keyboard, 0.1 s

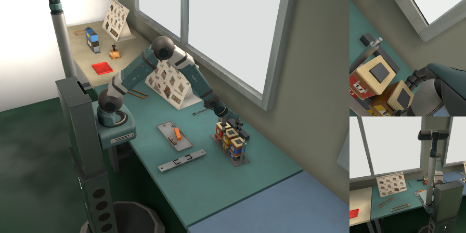R 286 1031 1282, 7 98 -19, 93 1 37, 54, tips 15 12 125, 23 81 126, 7 81 126. Base. Camera 1994, 0 59 81, 100 1 0

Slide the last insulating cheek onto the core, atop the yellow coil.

> f2 x15
